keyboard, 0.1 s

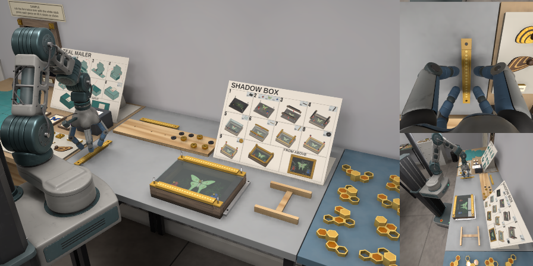R -462 795 1382, 0 100 0, -28 0 96, 50, tips 0 -34 157, 35 0 158, 0 35 158, -35 0 157. Base. Camera 846, -2 48 88, 100 4 0

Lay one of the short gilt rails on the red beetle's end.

> f8
